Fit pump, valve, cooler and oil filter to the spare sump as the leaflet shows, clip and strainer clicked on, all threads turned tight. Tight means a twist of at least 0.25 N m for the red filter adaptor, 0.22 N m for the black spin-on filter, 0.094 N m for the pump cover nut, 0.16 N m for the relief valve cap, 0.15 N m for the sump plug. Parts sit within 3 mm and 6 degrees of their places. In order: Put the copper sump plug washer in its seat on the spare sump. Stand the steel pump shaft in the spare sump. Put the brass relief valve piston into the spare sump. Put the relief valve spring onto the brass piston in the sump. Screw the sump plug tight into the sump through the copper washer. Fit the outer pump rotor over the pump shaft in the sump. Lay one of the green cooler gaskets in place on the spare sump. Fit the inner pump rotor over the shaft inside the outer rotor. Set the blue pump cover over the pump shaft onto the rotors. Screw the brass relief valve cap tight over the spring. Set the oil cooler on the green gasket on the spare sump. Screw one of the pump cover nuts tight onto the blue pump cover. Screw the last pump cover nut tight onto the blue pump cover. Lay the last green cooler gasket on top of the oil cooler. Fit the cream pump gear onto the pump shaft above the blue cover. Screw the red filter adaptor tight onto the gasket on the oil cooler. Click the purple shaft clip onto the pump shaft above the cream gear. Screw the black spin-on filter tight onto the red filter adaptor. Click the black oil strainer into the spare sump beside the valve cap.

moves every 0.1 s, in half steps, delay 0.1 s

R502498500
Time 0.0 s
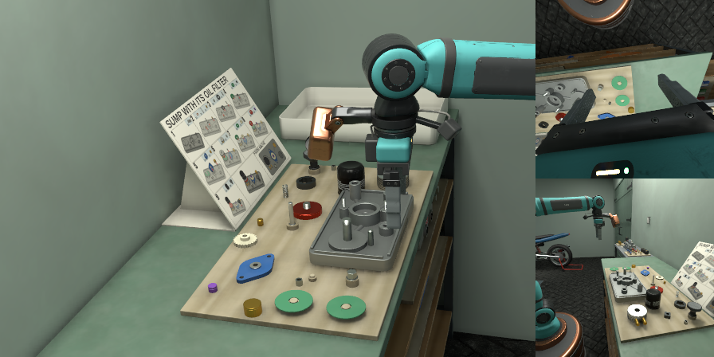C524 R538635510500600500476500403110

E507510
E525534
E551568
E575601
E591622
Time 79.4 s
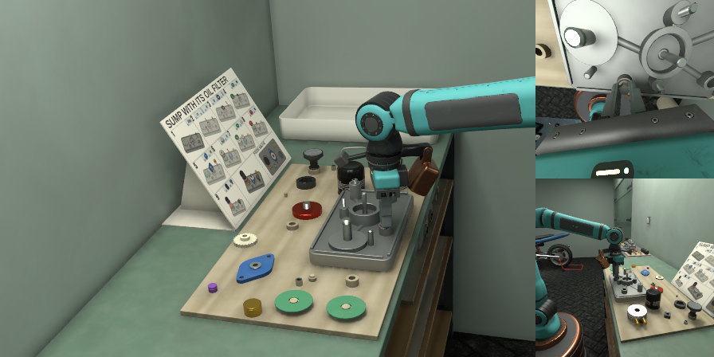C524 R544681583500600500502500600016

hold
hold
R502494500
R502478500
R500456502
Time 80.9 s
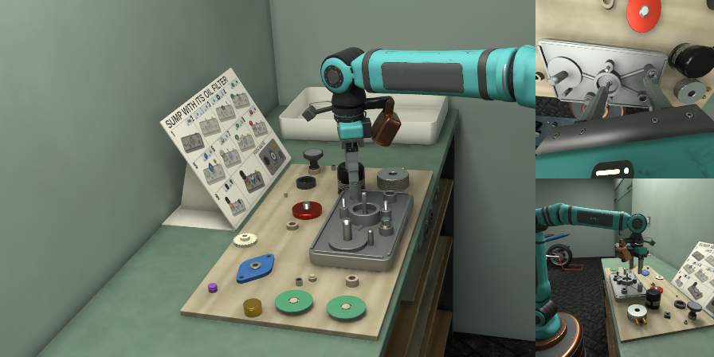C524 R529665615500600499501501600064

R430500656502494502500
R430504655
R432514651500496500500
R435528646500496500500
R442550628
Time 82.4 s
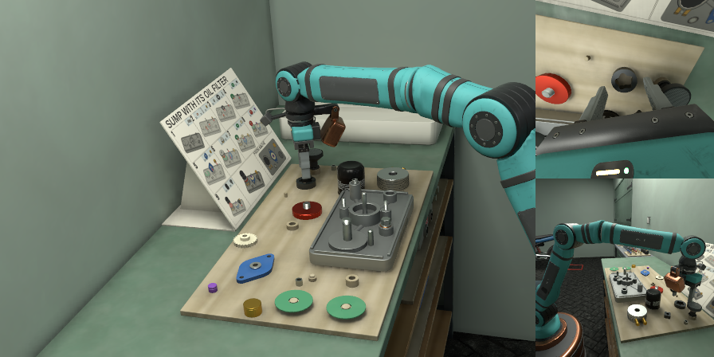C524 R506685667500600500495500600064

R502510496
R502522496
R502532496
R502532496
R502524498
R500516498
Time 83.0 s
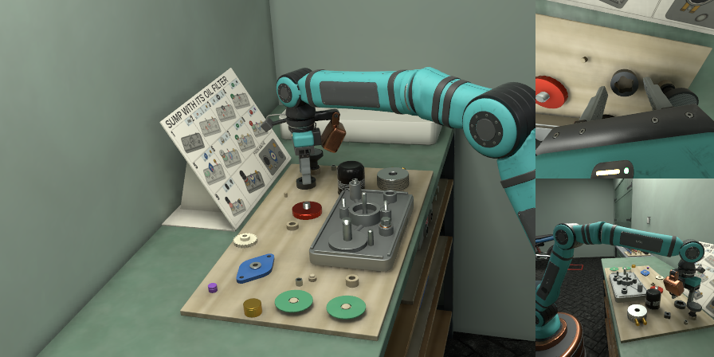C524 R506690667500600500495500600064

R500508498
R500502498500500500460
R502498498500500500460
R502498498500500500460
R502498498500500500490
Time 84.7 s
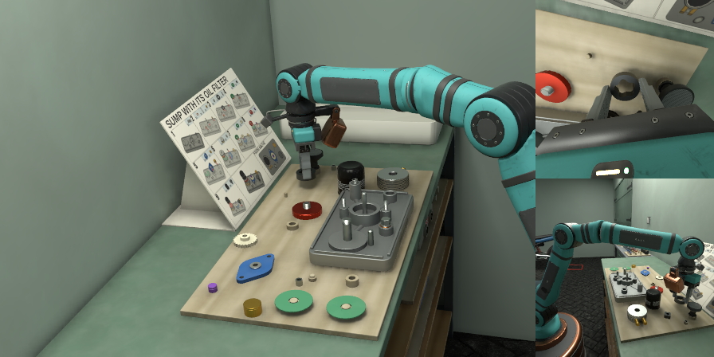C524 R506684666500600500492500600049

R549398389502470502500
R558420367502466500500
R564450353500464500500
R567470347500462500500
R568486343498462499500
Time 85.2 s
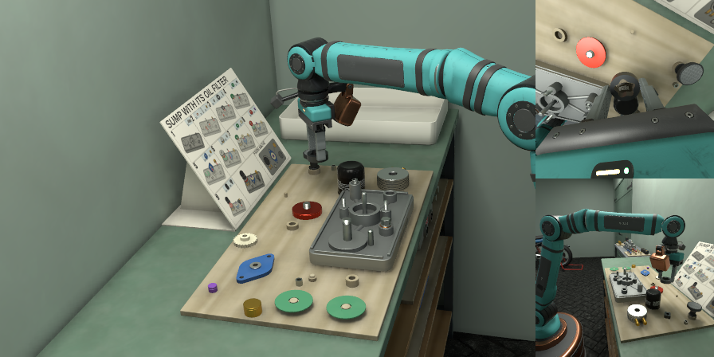C524 R515666646500600501472499596049

R570492340500462500500
R571496341500466500500
R570498345500468500500
R562504359498474499500
R555514377498478499500
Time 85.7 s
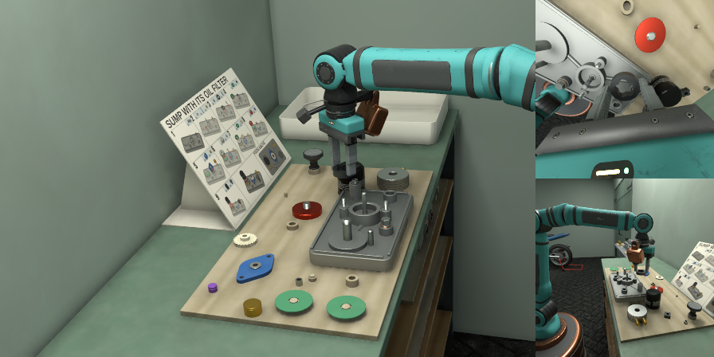C524 R528665616499600501450499587049

R539534416
R522552452
R509556480
R503550492
R502532497
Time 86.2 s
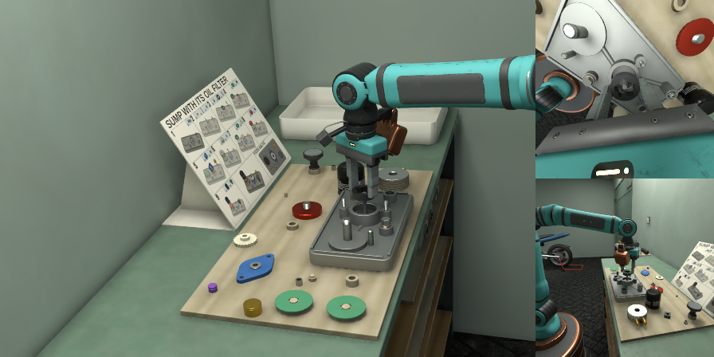C524 R535672600500600500442500582049

hold
R501504498
hold
hold
R501498498
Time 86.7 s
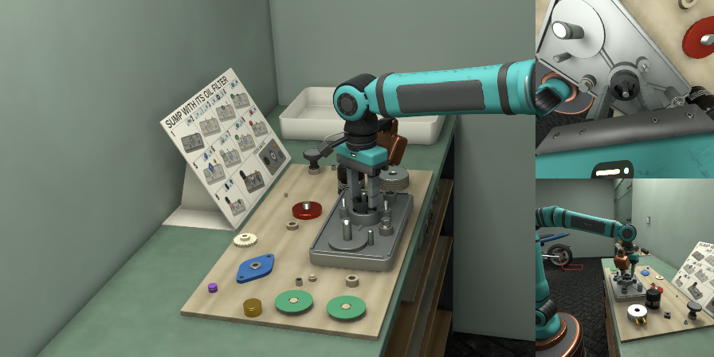C524 R535676600500600500442500582049

R501500498
R501502498
R501504498
R502506497
R502508497
R502510497
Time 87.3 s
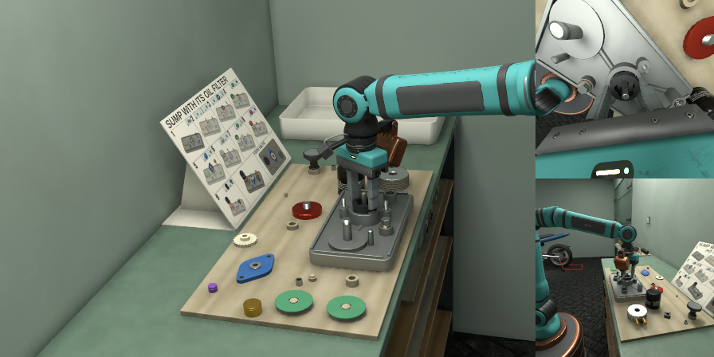C524 R535678600500600500442500582049

R501510498
R501510498
hold
hold
hold
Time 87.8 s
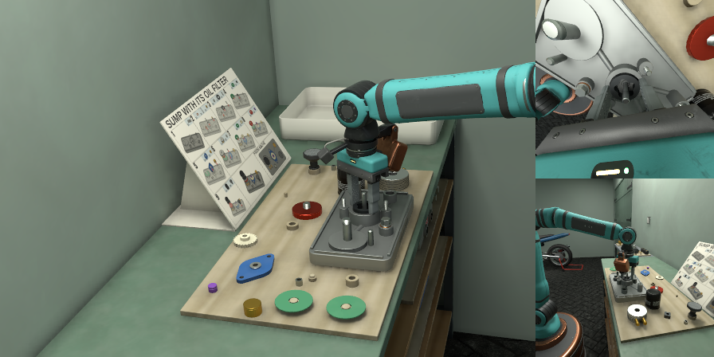C524 R535680600500600500442500582049

hold
R501498498500500500510
R501498498500500500509
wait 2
R501486496
R500466493
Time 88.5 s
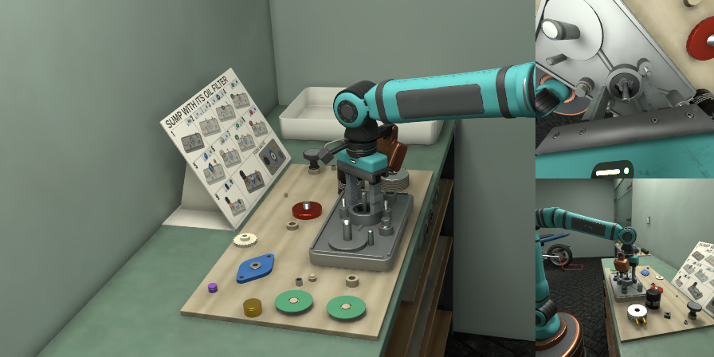C524 R535680600500600500442500582058

R497444476
R490428449
R480430410
R470446373
R463464344500500500528
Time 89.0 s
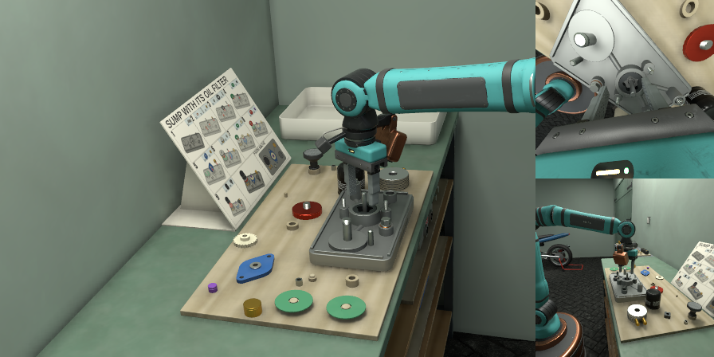C524 R533671594500600500442500582058

R461482330
R458492323
R460496322
R458504321
R459514322
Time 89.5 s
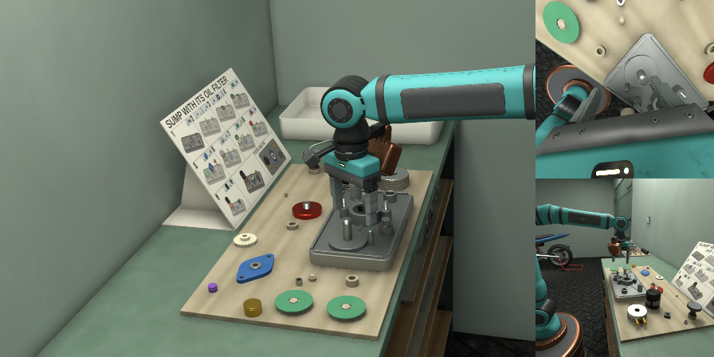C524 R526667563500600501442500582086

R461532333
R468554352
R474572384
R482582418
R490580451
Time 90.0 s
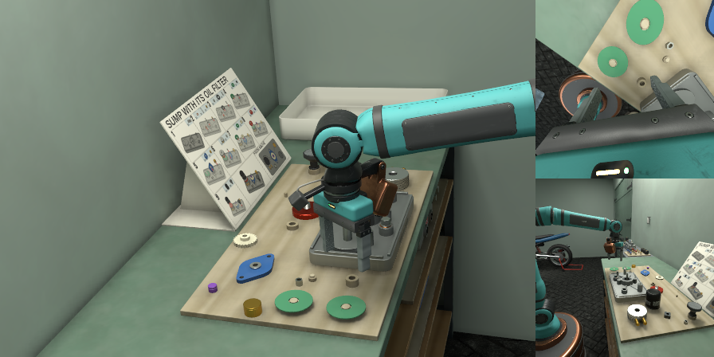C524 R518673533500600501442500582086

R496566475
R501546488
R502526497
hold
hold
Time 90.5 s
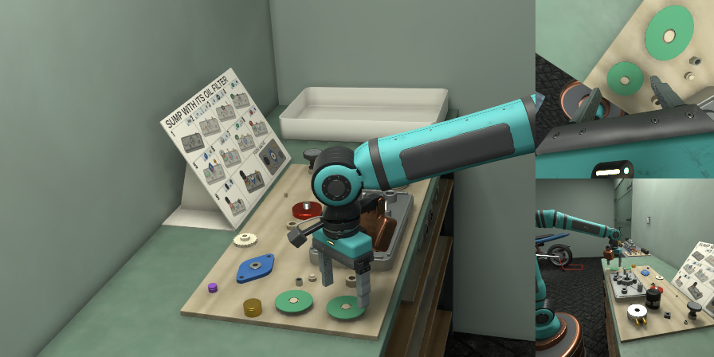C524 R517685527500600500442500582086

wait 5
R502498501
hold
hold
R503510500
R503522500
R503530500
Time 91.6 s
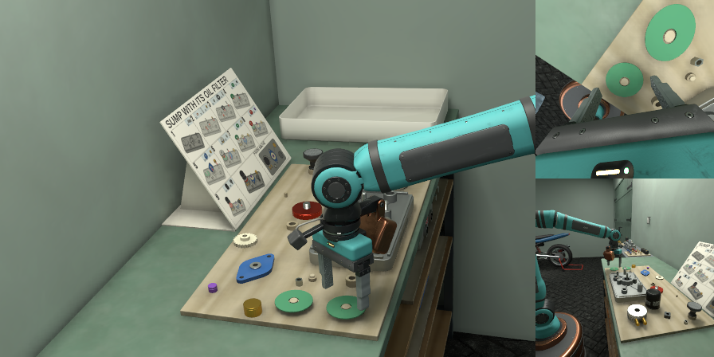C524 R517686527500600500442500582086

R503530500
R500522500
R500514500
R500508500
R503504500502500501460
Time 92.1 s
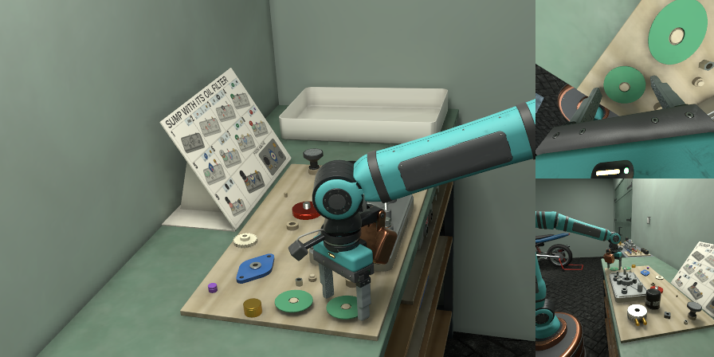C524 R517692527500600500442500582086

R503500500502500501460
R503498500500500500460
R502498501500500500490
R502498501500500500490
R502498501500500500490
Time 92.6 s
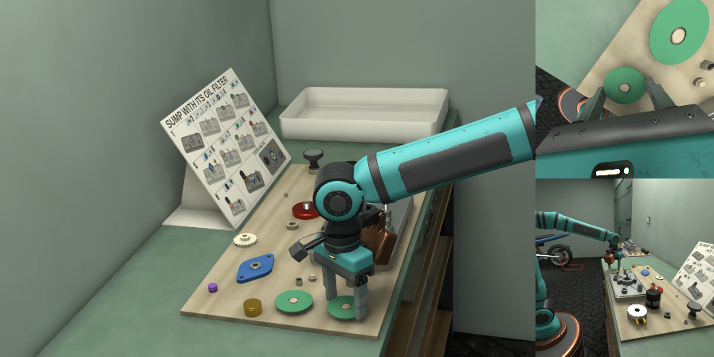C524 R517692527500600500442500582070

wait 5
R501480498
R502458501
R503430507
R506408516
R507392542
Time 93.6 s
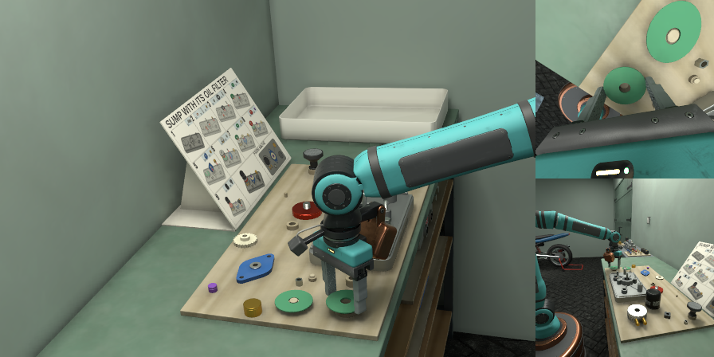C524 R517688527500600500442500582070

R512388570
R515406604
R521432630
R521460647
R521480653
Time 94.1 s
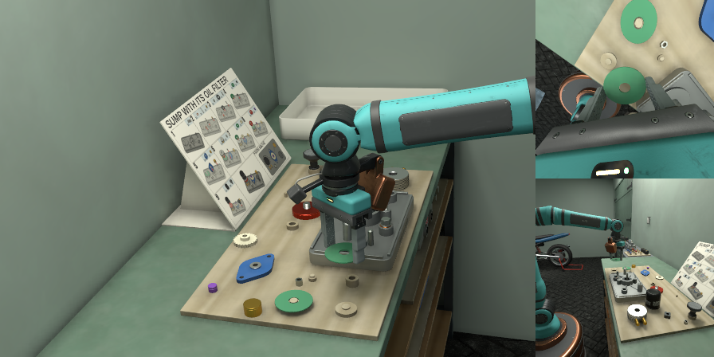C524 R518670538500600500442500582070

R522492645
R521498633
R518502613
R514506591
R510514561
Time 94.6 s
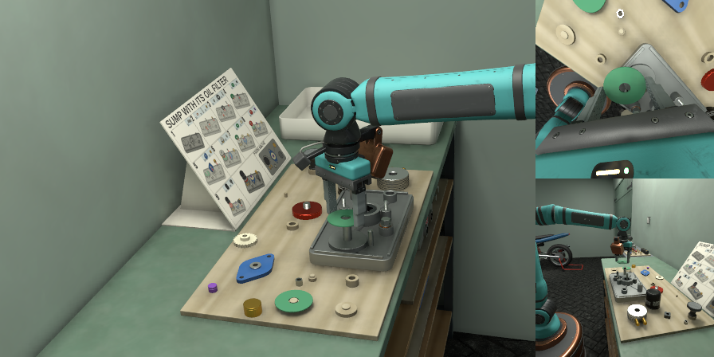C524 R522667568500600499442501582070

R506522533
R504520515
R502514504
hold
hold
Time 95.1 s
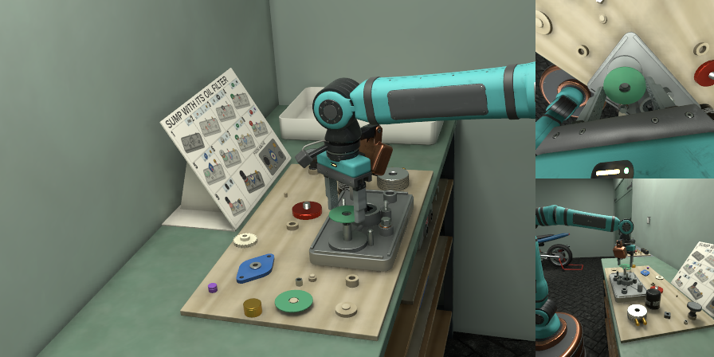C524 R523670576500600500442500582070

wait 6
R500498497
R501502496
R501504496500498500500
R501508496
R501510498
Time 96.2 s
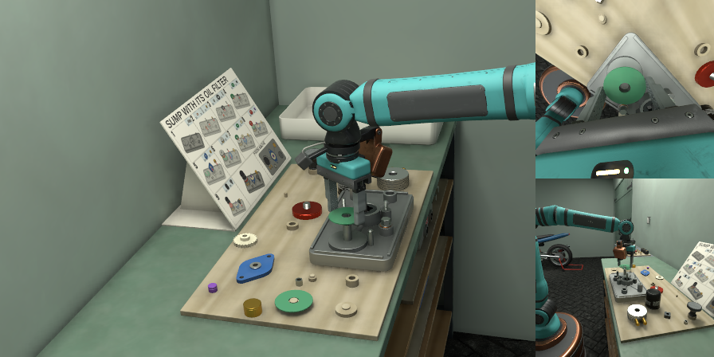C524 R523671576500600500442500582070

R501512498
R501514498
R501514498
R501514498
R503512500
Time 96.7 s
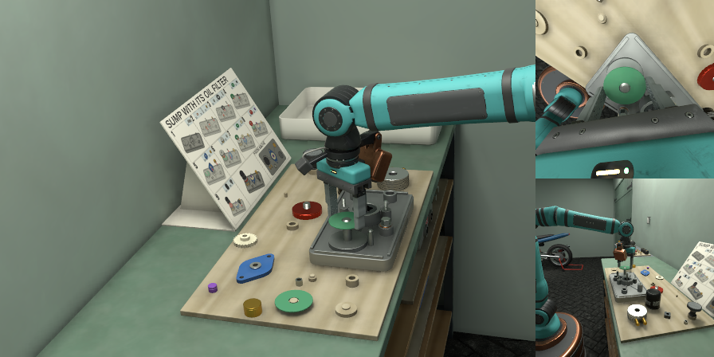C524 R523674575500600500441500581070

R503512500
R503512500
R501512498
R501514498
R501514498
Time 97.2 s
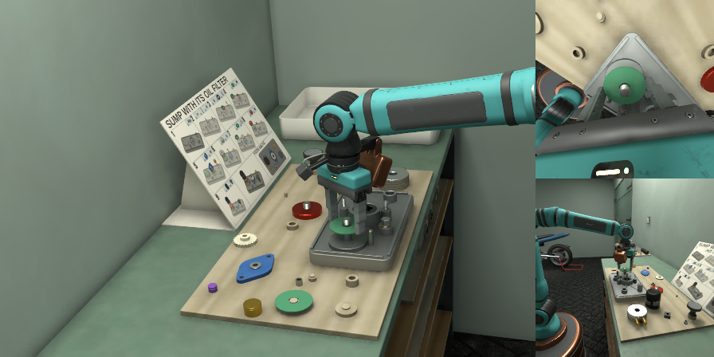C524 R523677576500600500441500581070

R501514498
R501512498
R501512498
R501512498
R503512500
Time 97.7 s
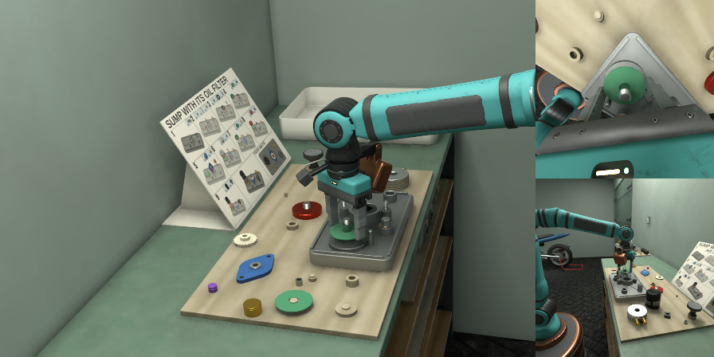C524 R523680576500600500441500581070

R503512500
R503514500
R501514498
R501514498
R501510498
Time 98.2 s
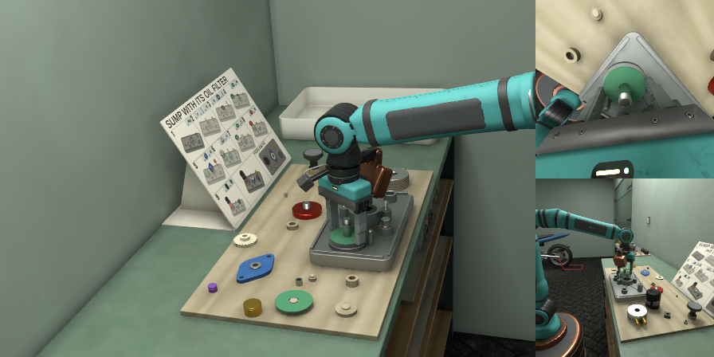C524 R523683576500600500441500581070

hold
hold
hold
R501500498500500500510
hold
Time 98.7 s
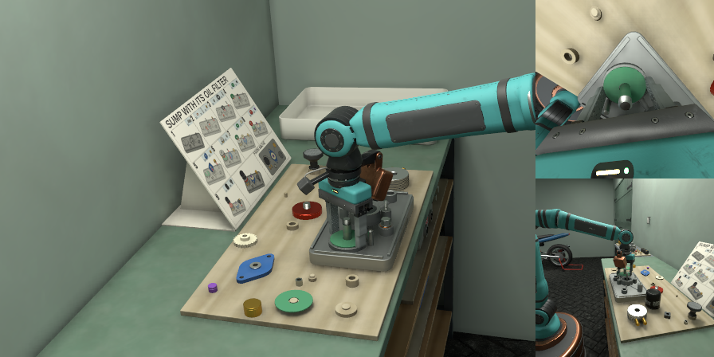C524 R523684576500600500441500581070

hold
hold
R503486500
R503466500
R503436507
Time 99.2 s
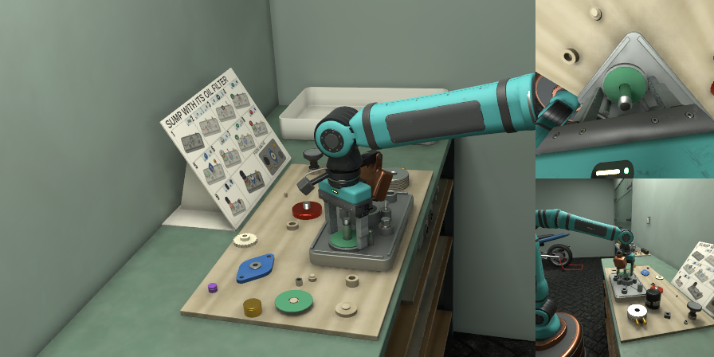C524 R523684576500600500441500581080

R503410520
R507402552
R512412595
R516436635500498500500
R519464662
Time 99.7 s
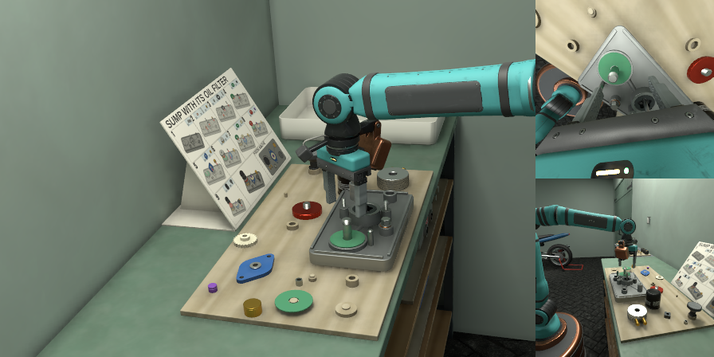C524 R524668584500600500441500581080

R519482675500496500460
R522494680
R522498683
R522500681503498500500
R521500681503496500500
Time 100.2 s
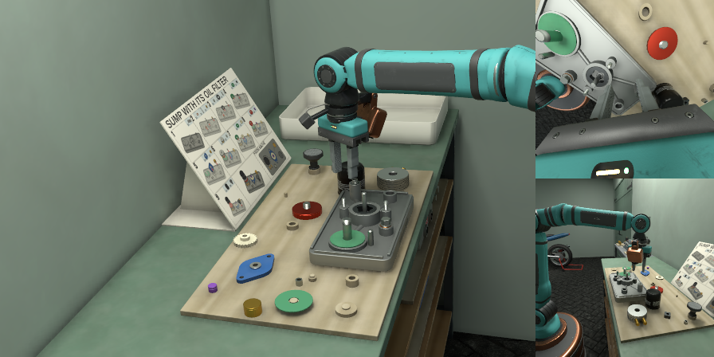C524 R527665617500600499440501580040

R521500681
R520506681
R520516680500496500500
R519534667
R518556646
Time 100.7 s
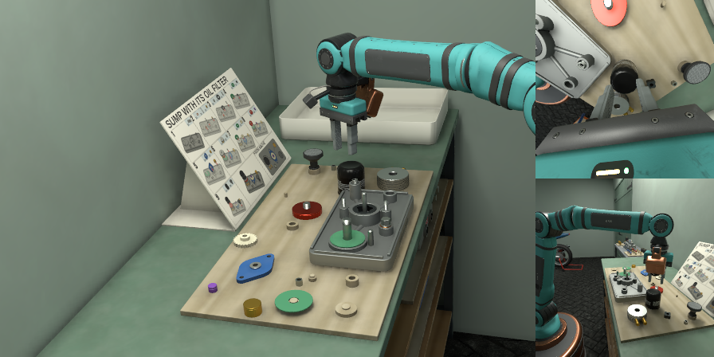C524 R530666652500600499438500578040

R514572614503498500500
R511582576
R506578543
R504564521
R502546507
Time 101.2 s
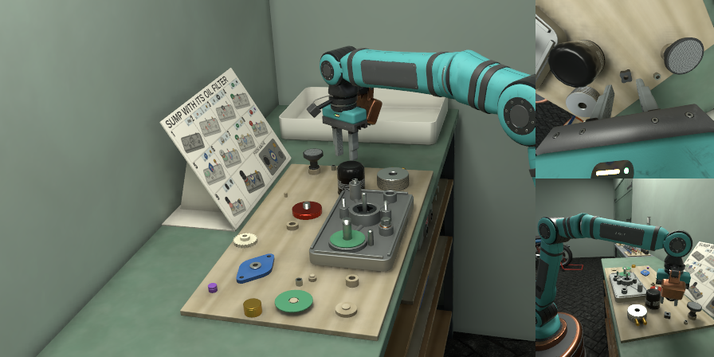C524 R533680671500600500437500578040

hold
R501510498
hold
hold
hold
R501510496
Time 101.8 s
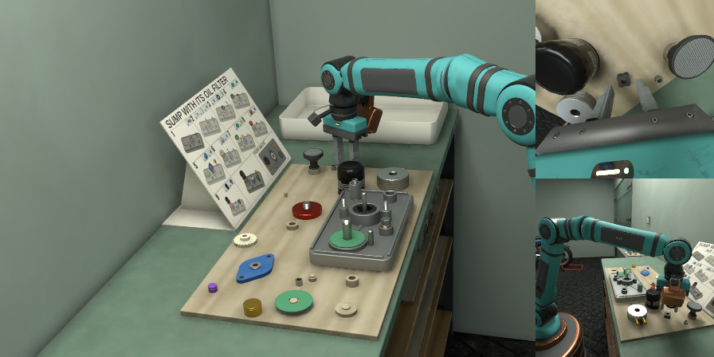C524 R533685672500600500437500578040

R501522496
R501532496
R503532497
R501526498
R503516497
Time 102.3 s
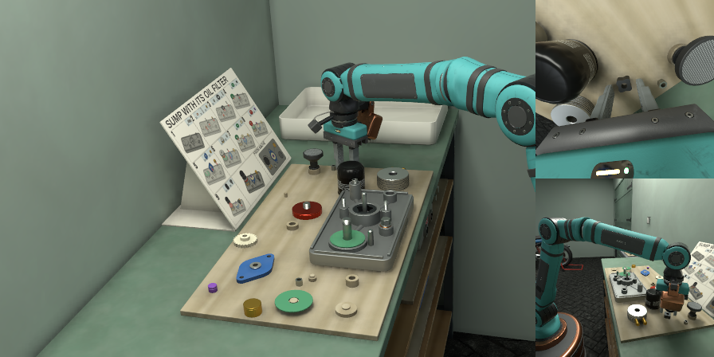C524 R533690672500600500437500578040

R501508498
R501502498500498500460
hold
hold
hold
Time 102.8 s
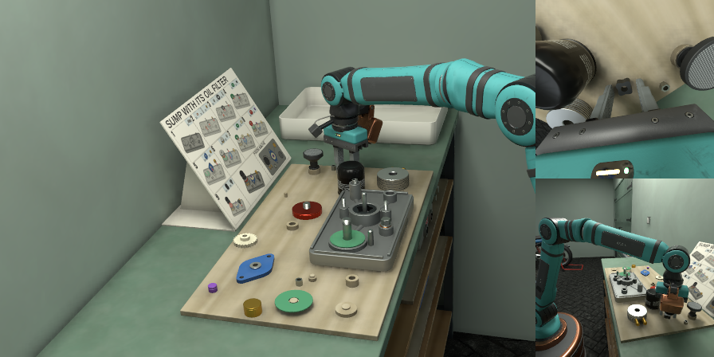C524 R533692672500600500436500577040

hold
hold
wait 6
R501494496
hold
hold
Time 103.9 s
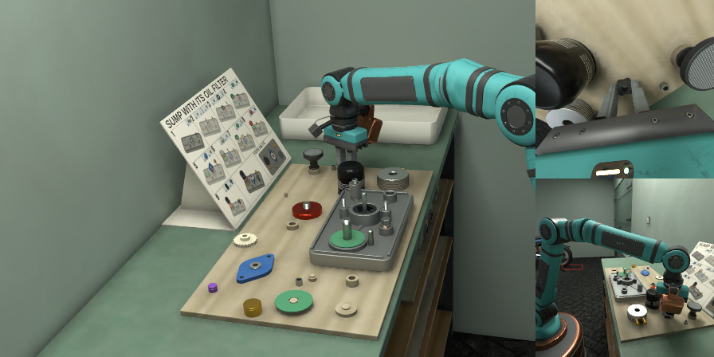C524 R533692672500600500436500577024

R501474498
R501450498
R501414498
R502390491500502500500
R502378463500504500500
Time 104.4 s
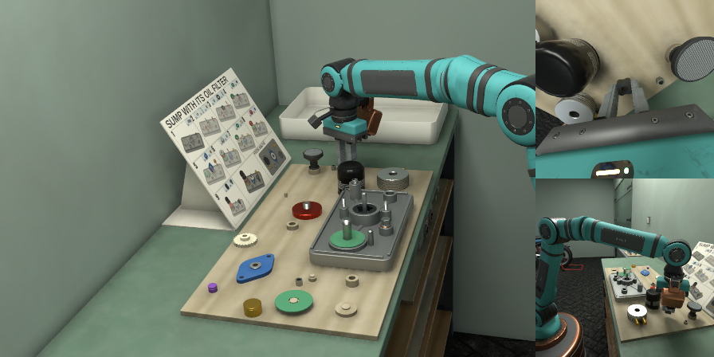C524 R533685672500600500436500577024

R504380426500508500500
R505406380500512500500
R507434347500514500500
R509466328500518500500
R509484320499518502500
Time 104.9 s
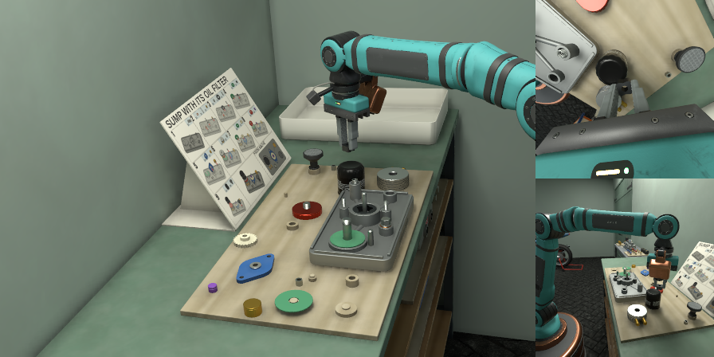C524 R533666654500600500441500581024

R509492318499520502500
R510496319499520502500
R509498328500518500500
R509498340498516499500
R506498361498512499500
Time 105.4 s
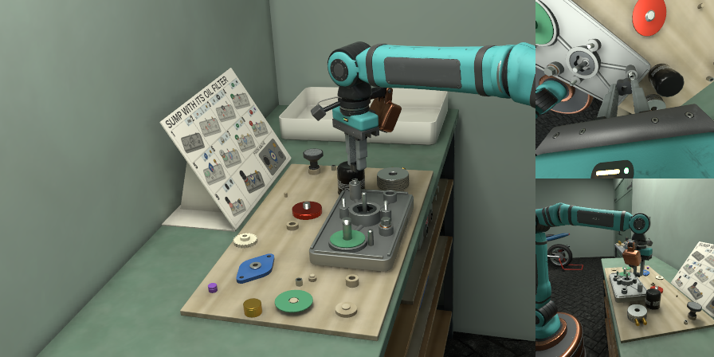C524 R534665623500600501451499587024

R505498385
R504504417
R503508444499502502500
R502510468
hold
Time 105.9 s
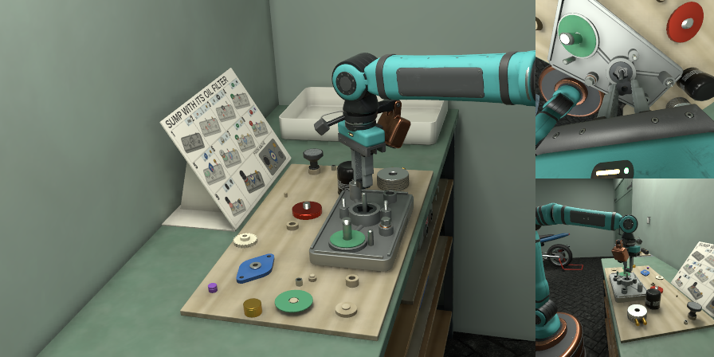C524 R535666602500600500456500590024

R501502494500502500500
hold
hold
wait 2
R503500499
R503502499
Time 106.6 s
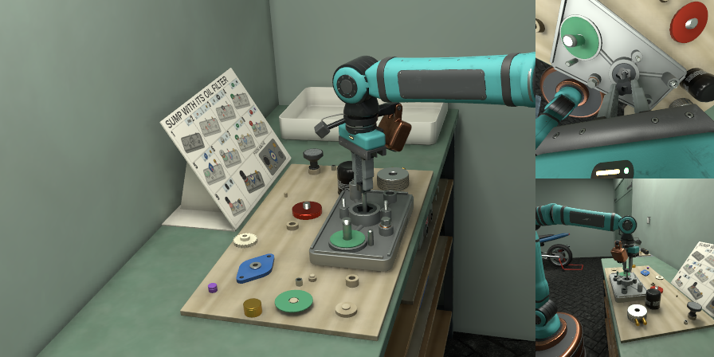C524 R535667601500600500457500590024

R501506498500502500500
R501508498
R501512498
R501512498
R501514498
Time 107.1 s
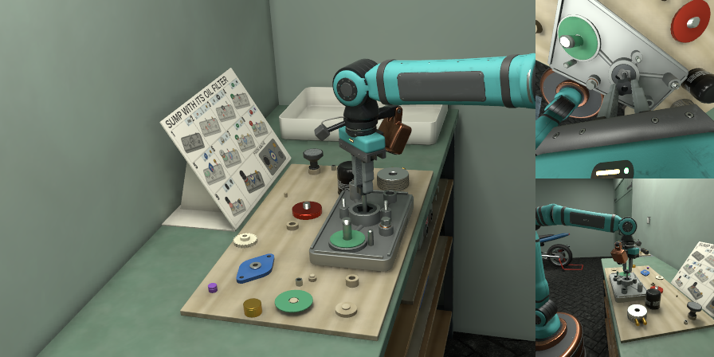C524 R535669601500600500458500591024

R501512498
R502512496
R503512497
R503514497
R503514499
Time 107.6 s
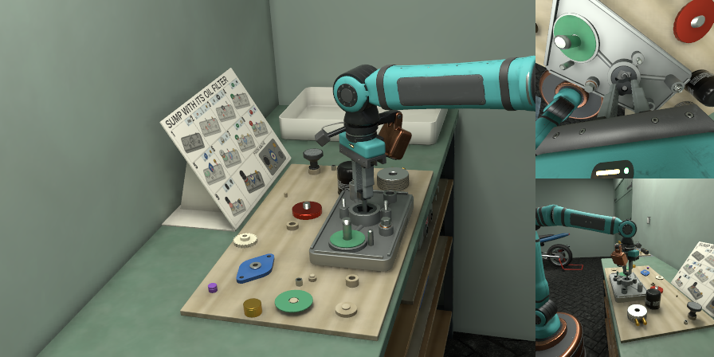C524 R535672601500600500458500591024

R501514498
R501512498
R501512498
R501512498
R501514498
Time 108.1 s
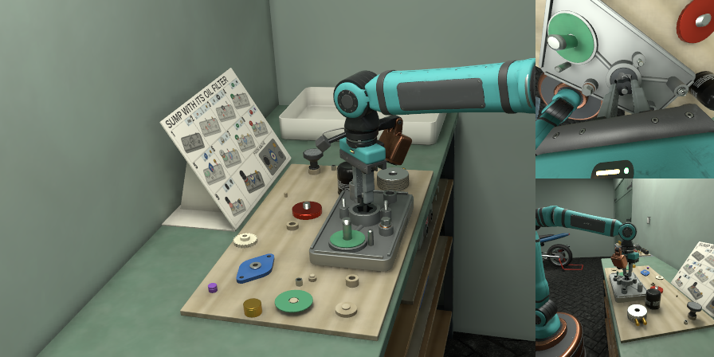C524 R535675601500600500458500591024

R501514498
hold
hold
hold
hold
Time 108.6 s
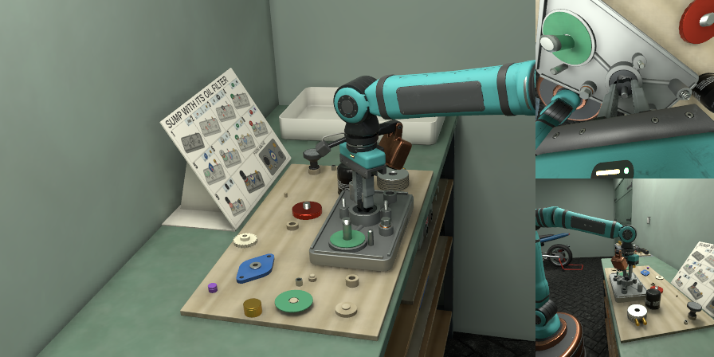C524 R535677601500600500458500591024

hold
hold
R503498497500498500500
R503502497
R504506497
R501510498
R501512498
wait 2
